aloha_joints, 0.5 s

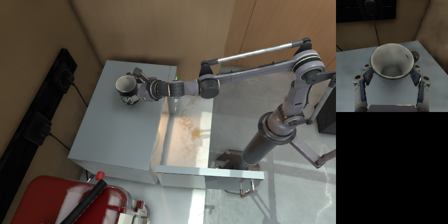R joints 31 16 100 -42 39 49, 508 -419 357, 45 -76 -47, -86 -51 0, 77. Camera 618 83 1025, -23 -43 -87, -82 58 -6
[0.539, 0.271, 1.751, -0.726, 0.682, 0.854, 0.73]

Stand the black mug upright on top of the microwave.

[0.547, 0.309, 1.794, -0.711, 0.676, 0.836, 0.64]
